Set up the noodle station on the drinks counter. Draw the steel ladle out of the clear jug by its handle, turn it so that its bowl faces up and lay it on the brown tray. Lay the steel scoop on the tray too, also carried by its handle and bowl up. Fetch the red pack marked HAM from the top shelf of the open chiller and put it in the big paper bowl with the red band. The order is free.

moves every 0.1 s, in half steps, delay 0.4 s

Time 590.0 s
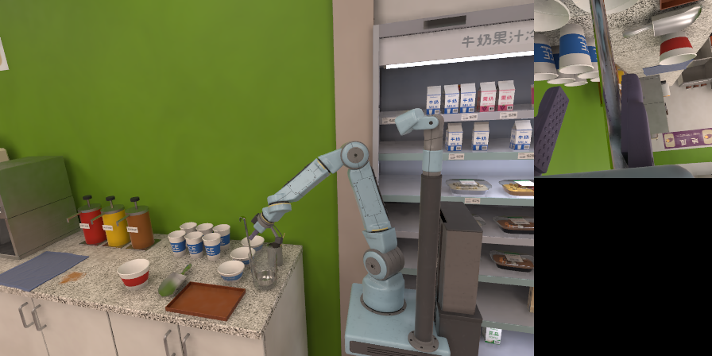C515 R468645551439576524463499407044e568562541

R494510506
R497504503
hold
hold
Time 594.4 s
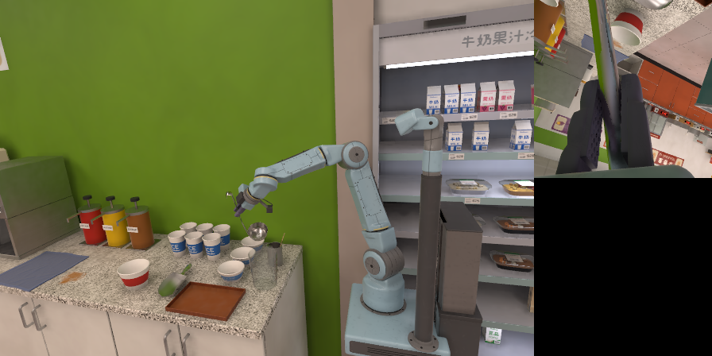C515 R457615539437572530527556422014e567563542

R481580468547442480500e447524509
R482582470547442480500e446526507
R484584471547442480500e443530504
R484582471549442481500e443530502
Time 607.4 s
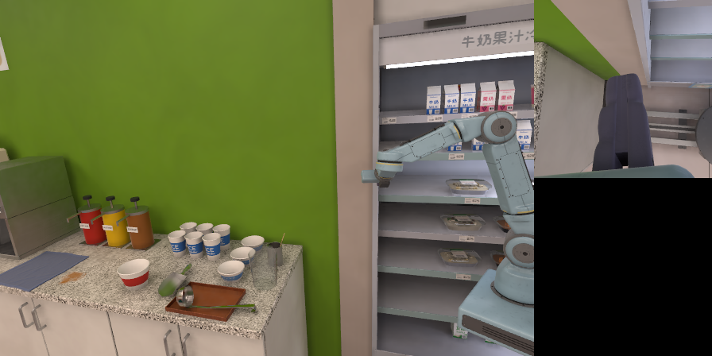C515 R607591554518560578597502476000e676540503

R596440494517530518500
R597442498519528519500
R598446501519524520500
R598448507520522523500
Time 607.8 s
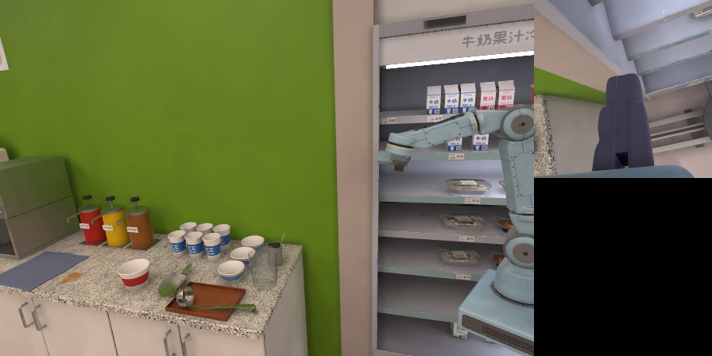C515 R624577552533557575587512452000e688537494

R599450512521520525500
R597452517523518528500
R595454523523516528500e554516439
R596454529523514528500e550516446
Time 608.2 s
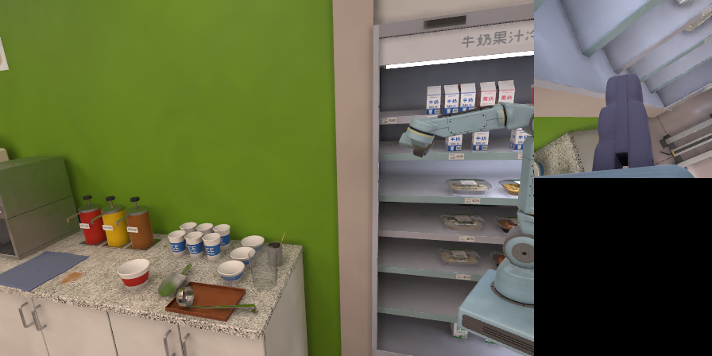C515 R645565552539552576573532440000e703537482

R594456535523512528500
R591458543522512530500
R588458548522512530500
R586458554522512530500
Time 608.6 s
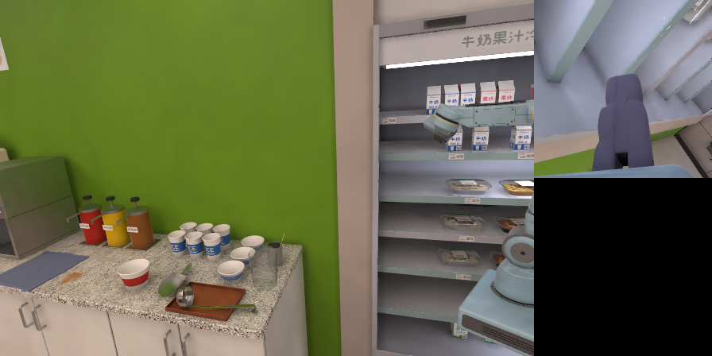C515 R669554557539547579553559439000e715540469

R585458558520510529500
R584460559520510529500
R581460563520510529500
R578462566518510529500e513498525
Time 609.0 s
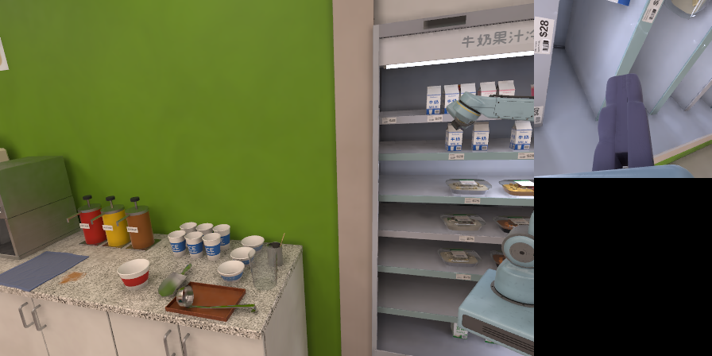C515 R688544567536542583532578446000e722542465

R577464570518508529500
R574468573516508528500
R568472571516508524500
R549482559512504516500
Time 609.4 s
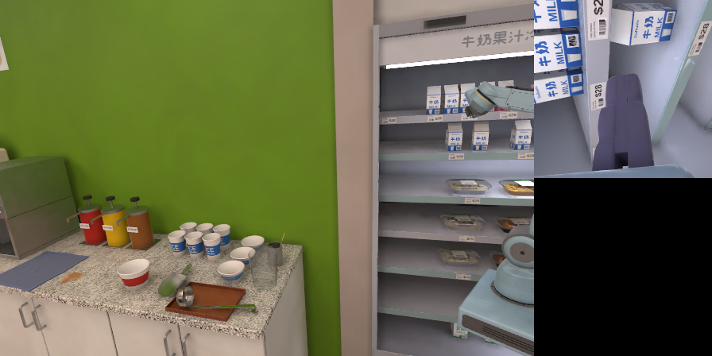C515 R706536581533538586510590457000e726542468

R531492543507502511500
R512498521
hold
hold
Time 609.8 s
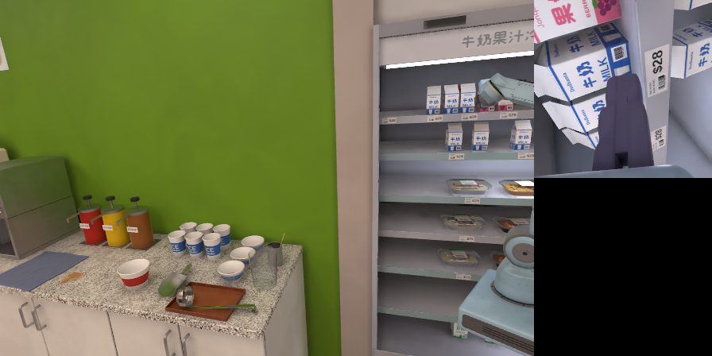C515 R720530596531535589491594466000e725541476

hold
R498500506
R498500512
R496500520
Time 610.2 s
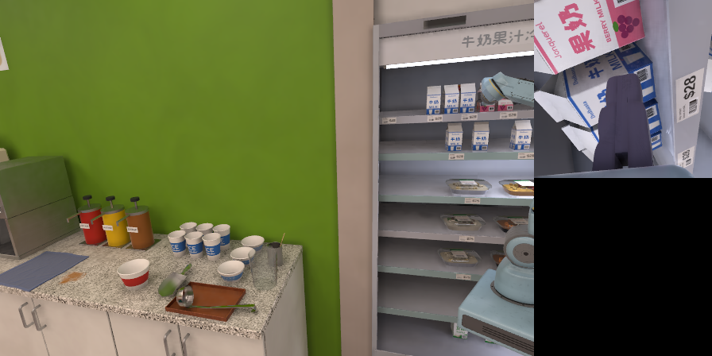C515 R722530598530534589489594468000e724540478

R496500528
R497500530
R501500532
R506500529
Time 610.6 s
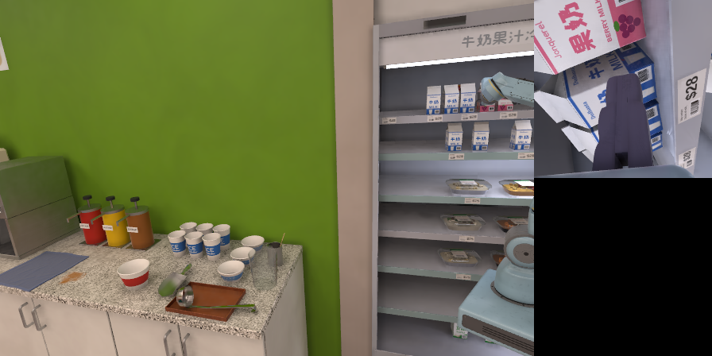C515 R722530600530534589489594468000e723539480

R508498530
R510500530
R510500530
R510502530
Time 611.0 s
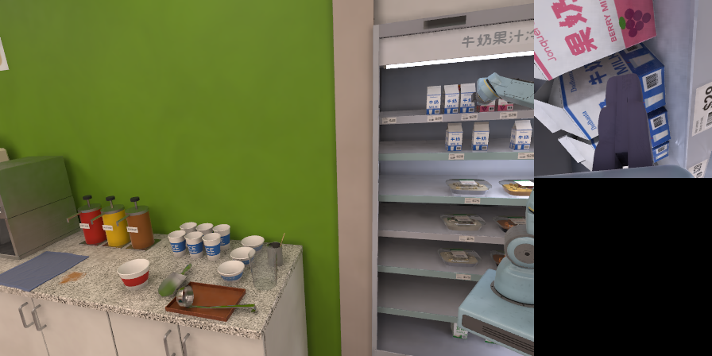C515 R721530607530534589489594467000e719538485

R510500530
R509500532
R512500529
R519500514
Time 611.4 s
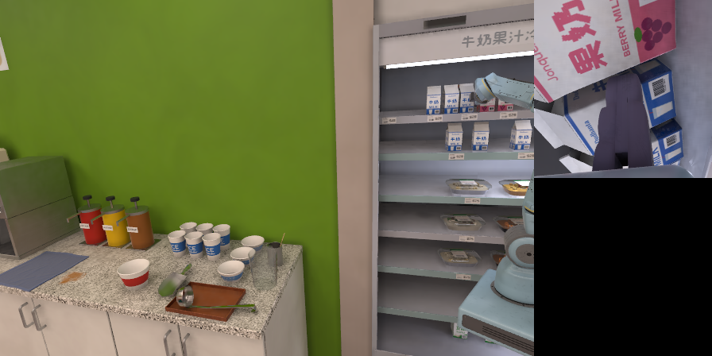C515 R723530613530534589489594467000e714537491

R525500499
R530500490
R531500489e528504490
R531500489
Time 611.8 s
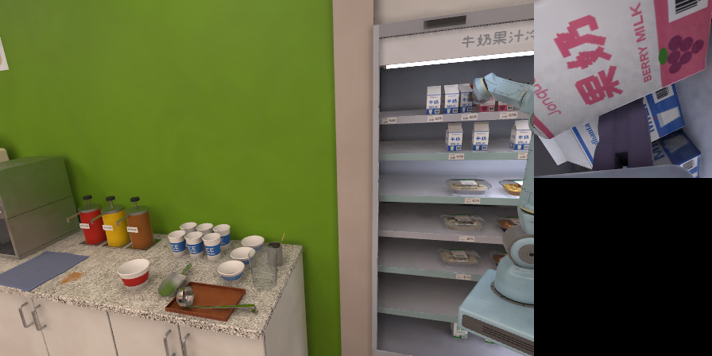C515 R726530619530534589489594467000e709537495

R530502490499498496500
R521502494492490472500
R509500497481480446500
R500500500474474429500
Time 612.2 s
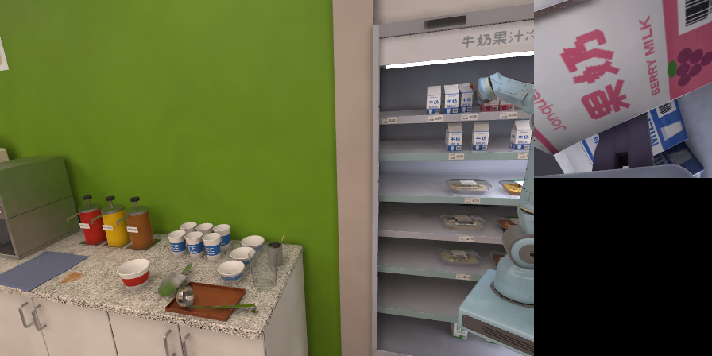C515 R732530617530534589489594467000e714537494

R496500501472470420500
R493500502472468420500
R493500502472468420500
R492500504472468420500
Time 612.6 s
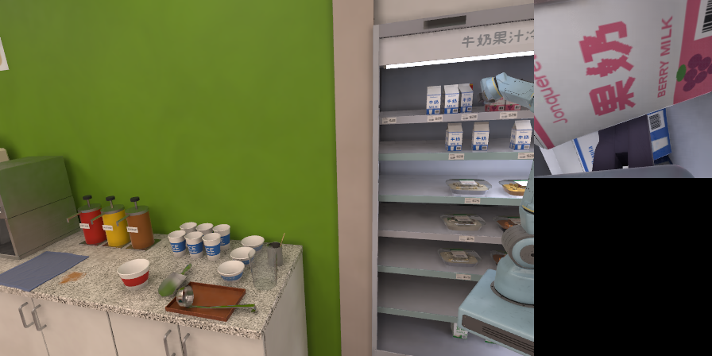C515 R734530616530534589518589459000e718538493

R491500503472470420510
R489500503474472427509
R487500502479476439522
R482500505488486465500
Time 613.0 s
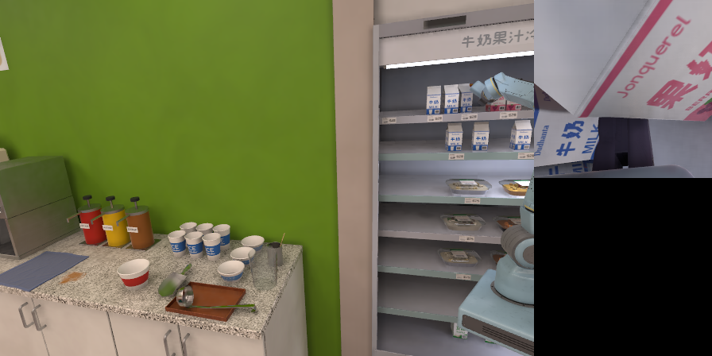C515 R733530617530534589573552455000e722539494

R477500507496494486527
R472500508
R472500510500500500515
R472500508
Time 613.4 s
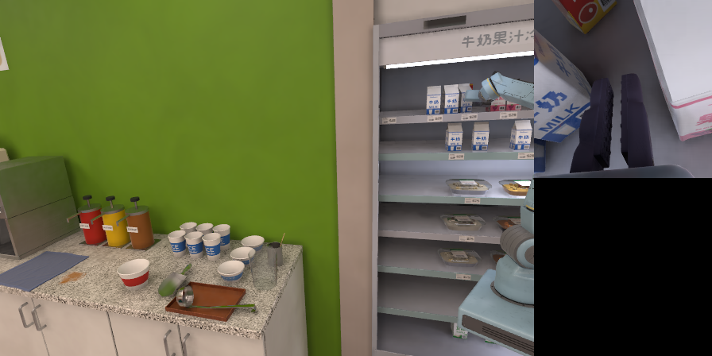C515 R730530617530534589594501467018e723539495

R470500510499500502519
R472500508
R470500510502500501525
R472500510
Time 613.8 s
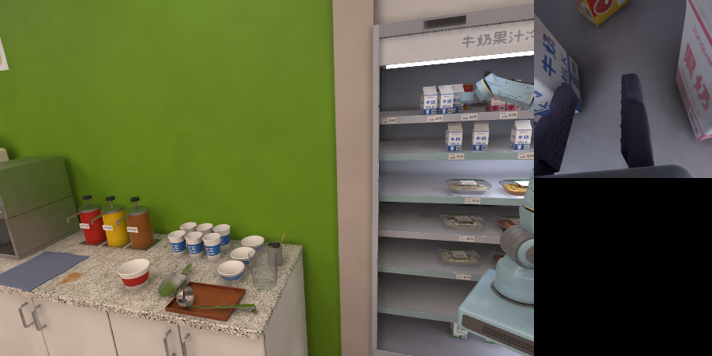C515 R726530619531534589595499468043e719538497

R476500509500500500500
R483500507
R489500503
hold
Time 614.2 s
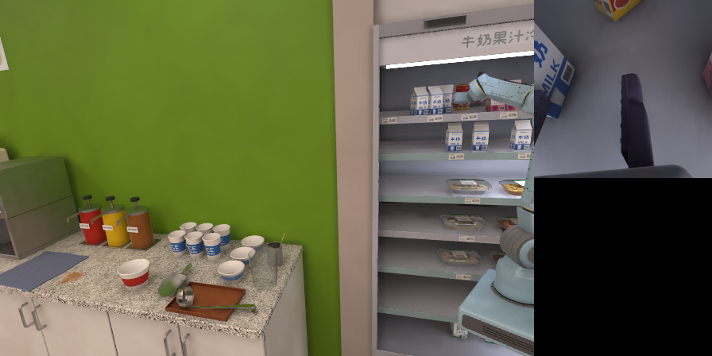C515 R719530621530534589595500468072e714538498

R497500501
hold
hold
hold
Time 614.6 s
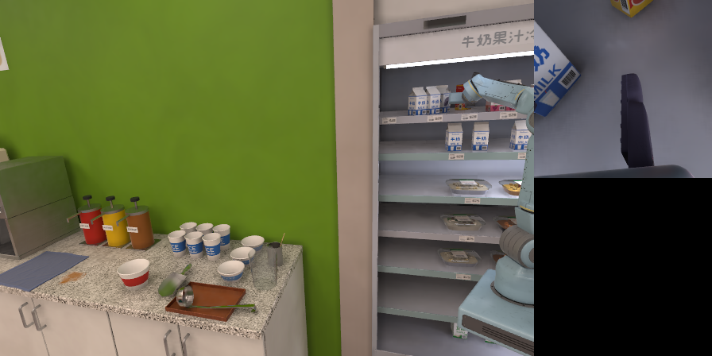C515 R716530622530534589595500468072e712537499

R509498497
R517492493500502500500
R531484493501504503500e518502501
R537476497503506503500
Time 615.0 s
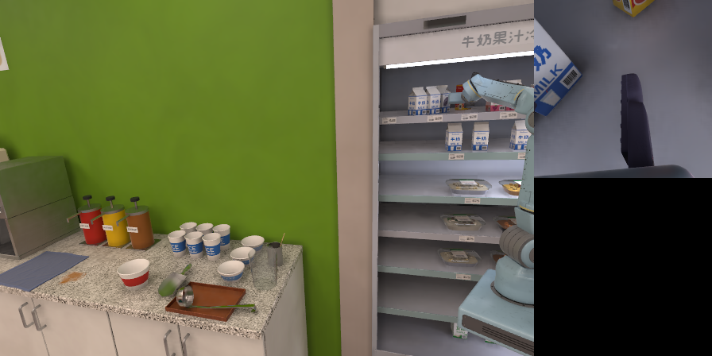C515 R716530622530534589595500468072e712537499

R541472502505508504500
R538468505507510504500
R532466512510514507500e504504526
R530464520514518509500
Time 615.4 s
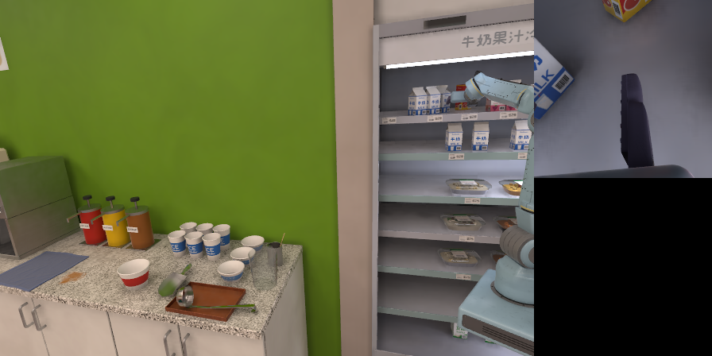C515 R722527621532533589594501465072e715538499

R520470529519518508500
R509476538520516508500e517510547
R509484545519514506500e525516554
R516490549518512501500e523518555
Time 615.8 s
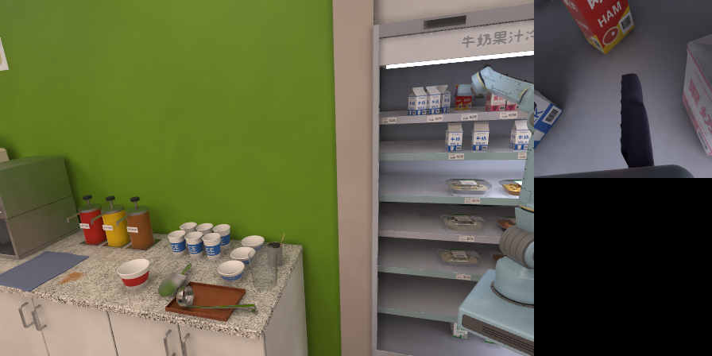C515 R729519623540529587589509456072e716539505

R519492548515510498500
R520494544513508498500
R519498535509506497500
R514500523505504497500
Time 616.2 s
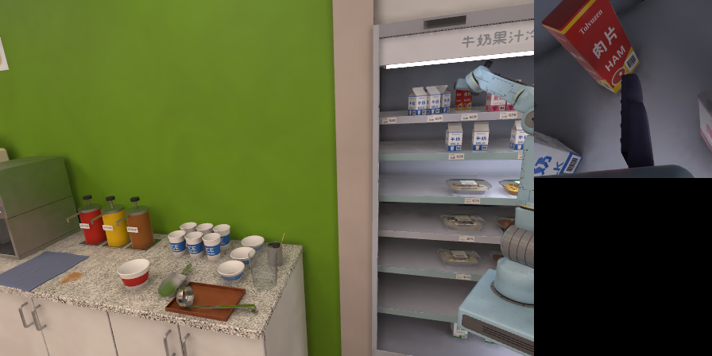C515 R732515632548518586584520449072e720542516

R507500511503502499500
hold
hold
hold
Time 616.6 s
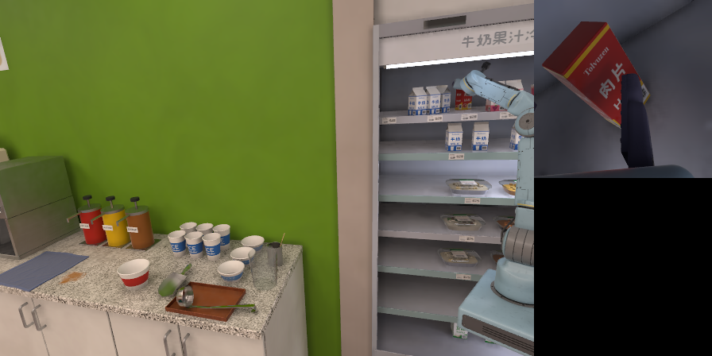C515 R736514640552511585582522447072e722545525

R498500506501502498500
R498500512499506497500
R500500521495510494500
R501500525494512492500
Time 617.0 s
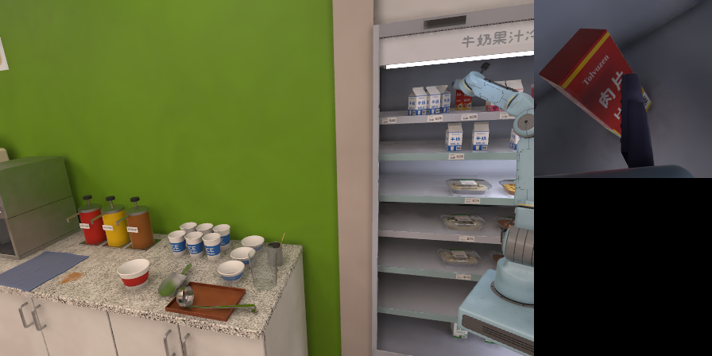C515 R736514640552511585582522447072e722545525

R506502527491512489500
R515504526490510486500
R520504525488508484500
R518502522488506484500
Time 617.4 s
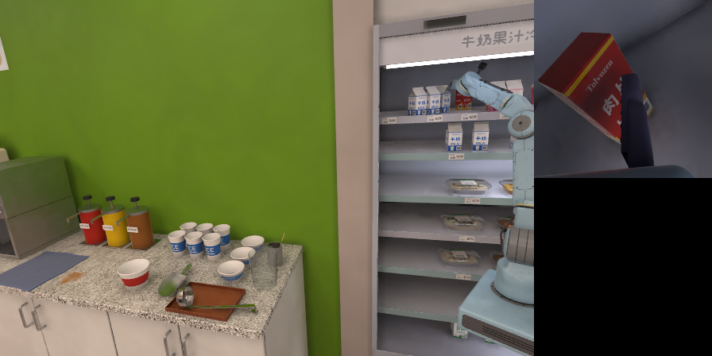C515 R736514644558511581579518441072e720548533

R511502518491502489500
R509502513495500494500
R505500506499500497500
hold
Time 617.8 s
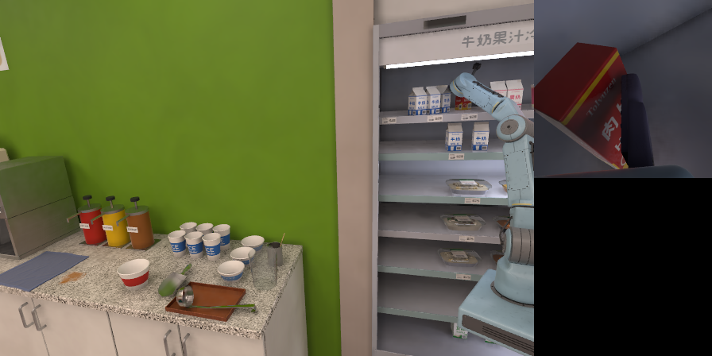C515 R740515650565510576576503435072e717552542

hold
R500500500500500500491
hold
hold
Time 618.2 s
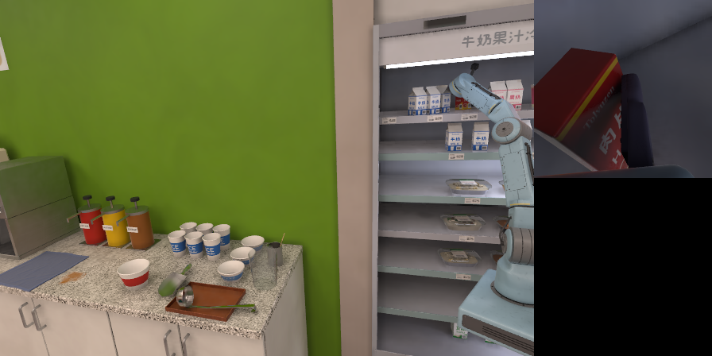C515 R741515651565510575576500435072e717554545

hold
R500500500500500500492
R494500498
R489500496500500500490
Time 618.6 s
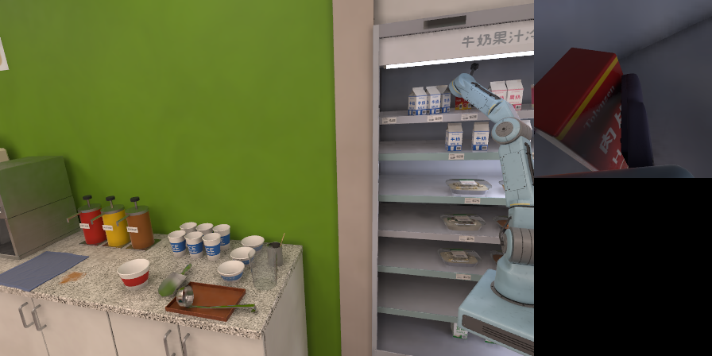C515 R741515651565510575576500435063e717554545

R484500497500500500492
R484500497
hold
hold
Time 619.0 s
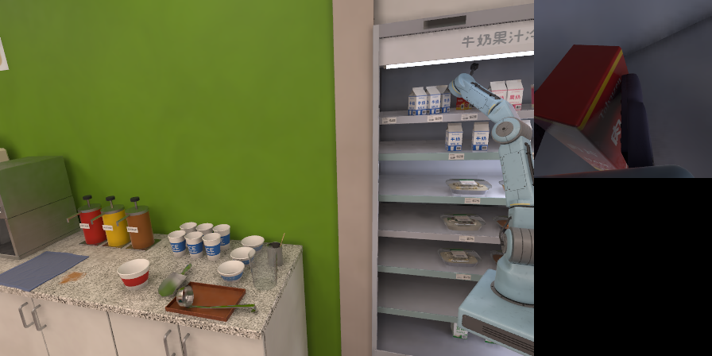C515 R740515651565510575576500435052e717553544

R500500500
hold
hold
hold
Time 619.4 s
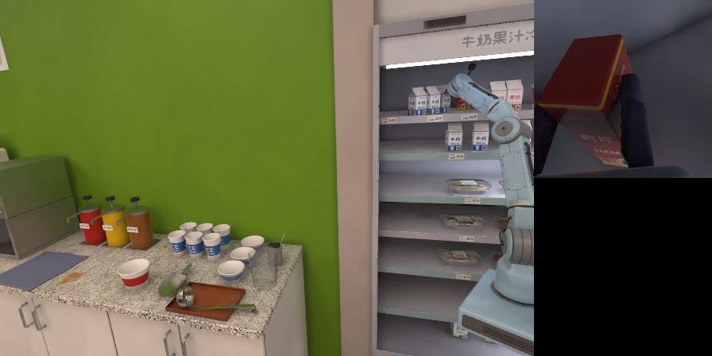C515 R738515650565510575576500435047e716553544

R498500499500500500495
R494500498
hold
hold
hold
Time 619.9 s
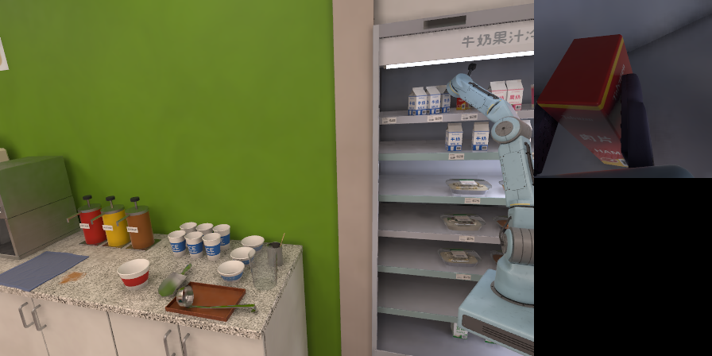C515 R737515650565510575576500435045e716553544

hold
hold
R499500502500500500493
hold
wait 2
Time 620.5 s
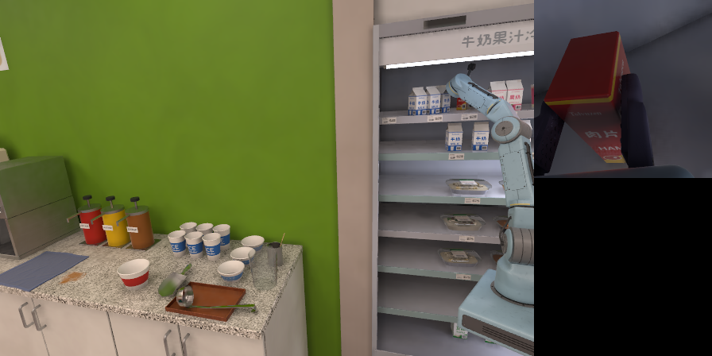C515 R737515650565510575576500435042e716553543

hold
hold
R501498498501498503500
R499492496503496505500
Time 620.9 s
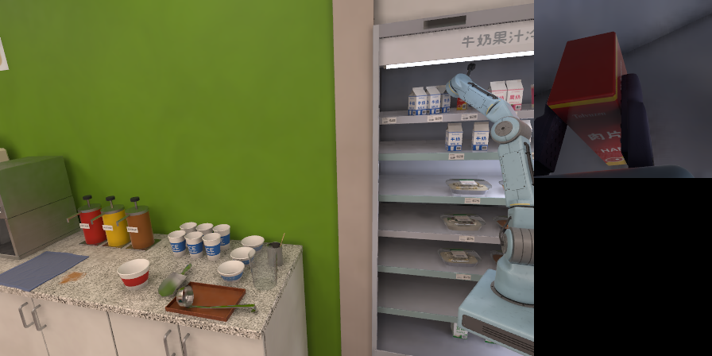C515 R737515650565510575576500435039e715553544

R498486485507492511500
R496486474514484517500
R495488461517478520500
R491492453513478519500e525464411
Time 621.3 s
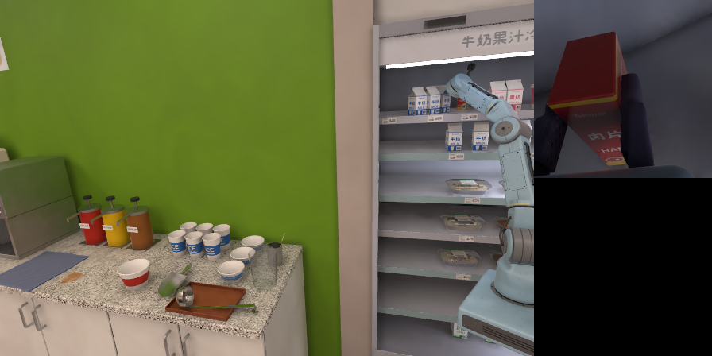C515 R737514650564511576577502436039e716553543

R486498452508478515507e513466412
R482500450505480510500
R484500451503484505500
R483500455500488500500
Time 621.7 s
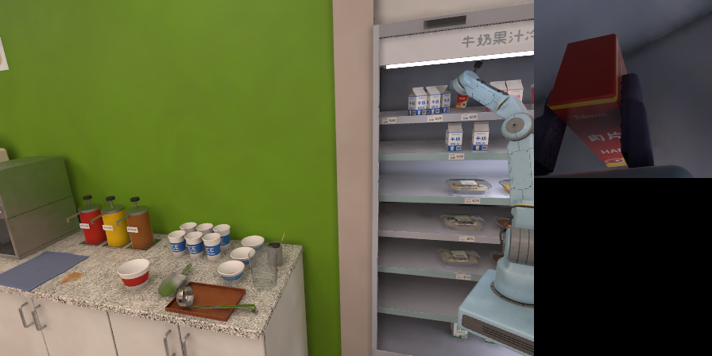C515 R736512644553510584583517446040e722546529

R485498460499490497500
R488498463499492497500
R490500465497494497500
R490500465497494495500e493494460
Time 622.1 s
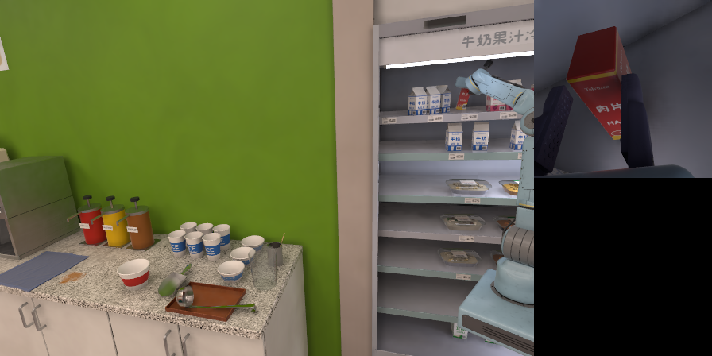C515 R732512633541510591588523458040e721541512

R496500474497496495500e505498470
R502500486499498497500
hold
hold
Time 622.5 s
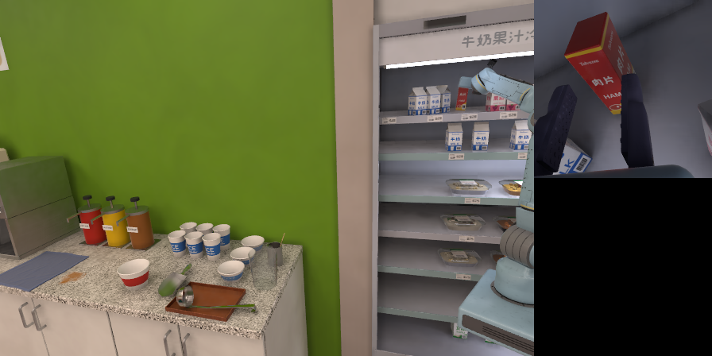C515 R729512626536511593591520463037e718539502

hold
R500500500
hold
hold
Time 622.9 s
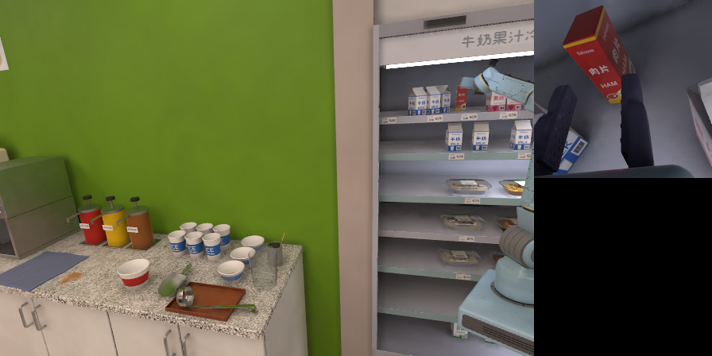C515 R729512623534511593592518464037e719539500

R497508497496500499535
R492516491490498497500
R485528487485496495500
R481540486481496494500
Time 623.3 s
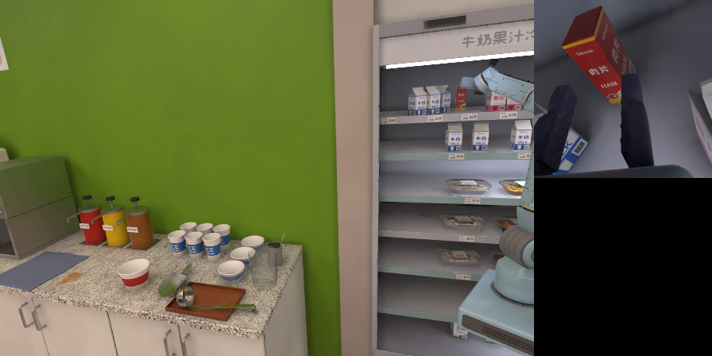C515 R729512623534511593592518464037e719539500

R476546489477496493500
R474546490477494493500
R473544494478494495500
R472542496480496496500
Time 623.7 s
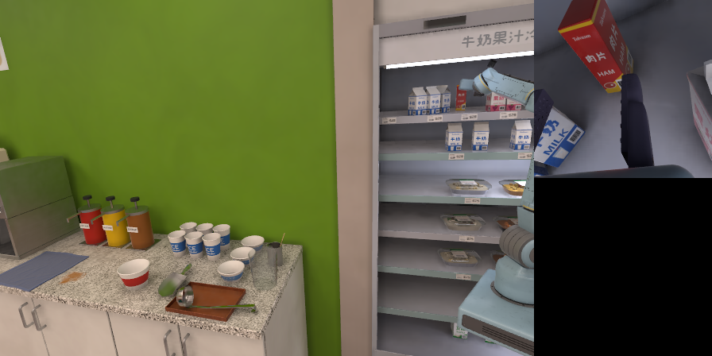C515 R726517621533517593593513465071e720539498

R473530500489496496500
R480516502494498498500
R493506502
hold
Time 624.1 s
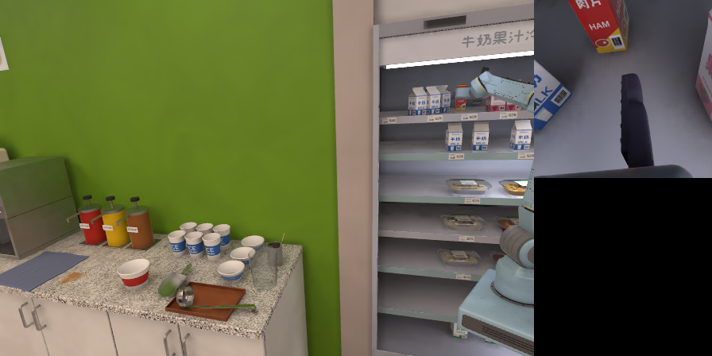C515 R720528619531532590594502467072e720539498

hold
hold
R494500505
R487500509
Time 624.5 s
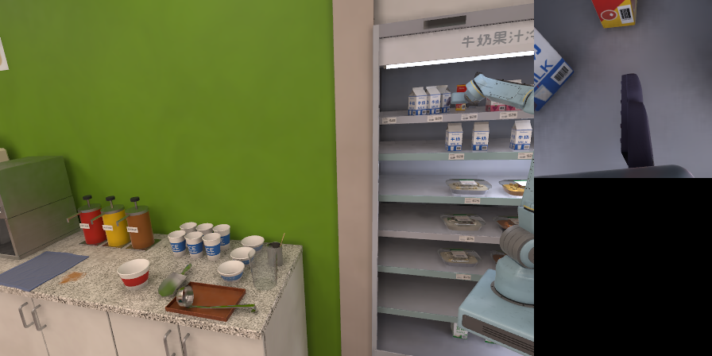C515 R717530619530534589595500468072e718538498

R477500512
R473500513
R470500508
R468500503
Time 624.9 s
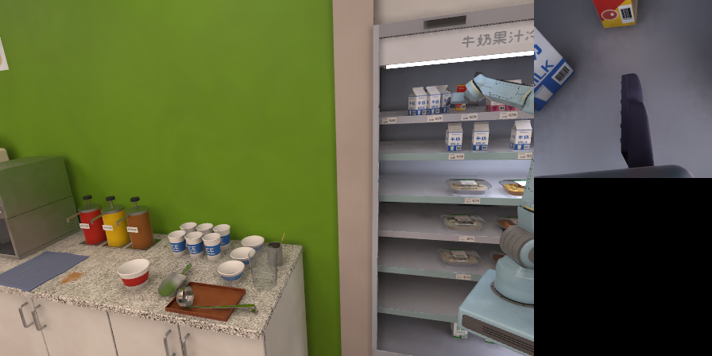C515 R716530620530534589595500468072e717538499

R468500496
R464500493
R469500492
R475500494
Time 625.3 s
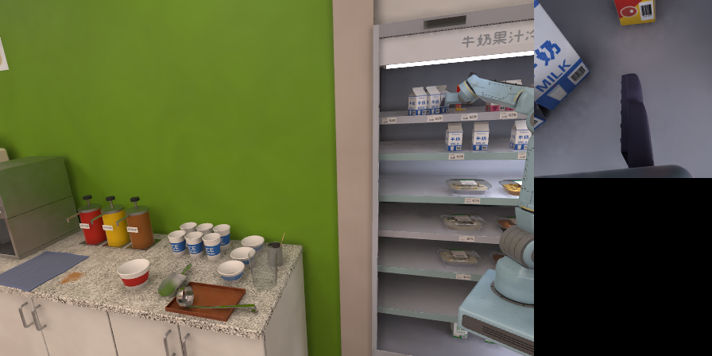C515 R711530622530534589595500468071e712537500

R487500496
R492500498
hold
hold
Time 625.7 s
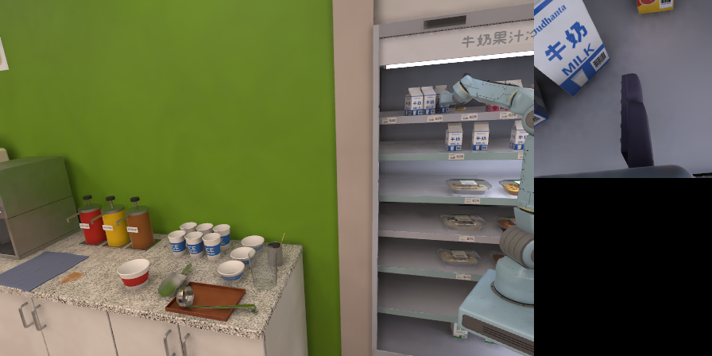C515 R705530621531534589595500467071e709537500

R505500504
R512500510498498499500
R516500517e494500513
R514498521e502502520
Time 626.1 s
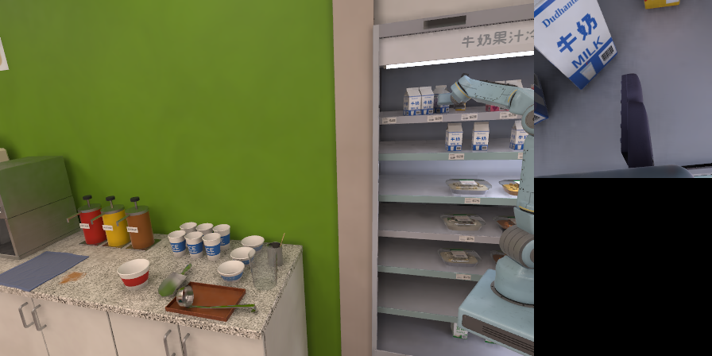C515 R704530620530534589595500468072e709537499

R513500525e517506526
R515502528e531508535
R520502525
R526500510
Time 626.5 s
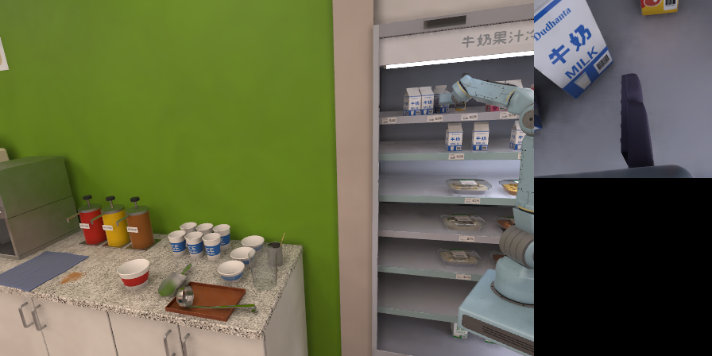C515 R707530623530535589595500468072e709537502

R534500498
R540500493
R539500495
R538500499
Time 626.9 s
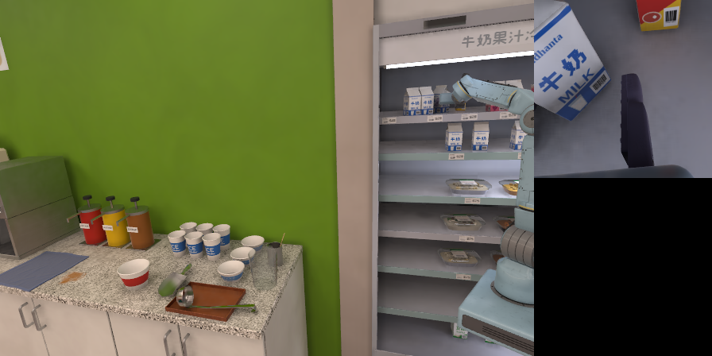C515 R711530627530534589595500469072e714539507

R537500503
R537502507
R529502507
R512502502
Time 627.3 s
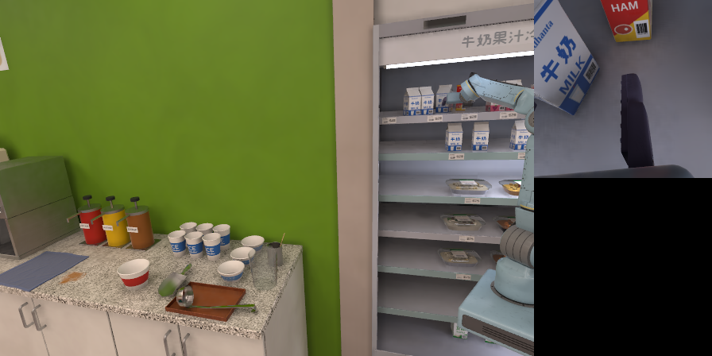C515 R718530627529535589595500469072e717539505

R490500497
R470498495
R454500499
R450500506
